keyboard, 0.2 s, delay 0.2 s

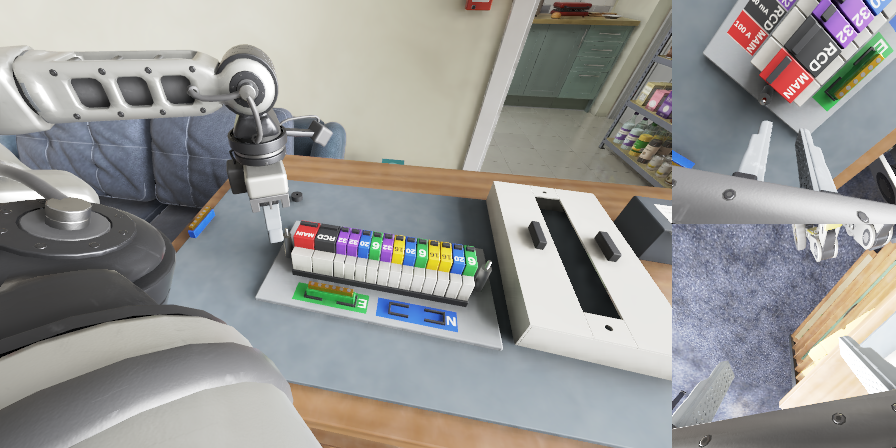R 430 112 -184, 0 100 0, -66 0 75, 110. L -95 297 347, 0 100 0, 28 0 -96, 26. Base. Head 49 40. Camera 412, 0 64 77, 100 0 0

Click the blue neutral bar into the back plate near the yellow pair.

L> a24 f2 w17 q8 z5
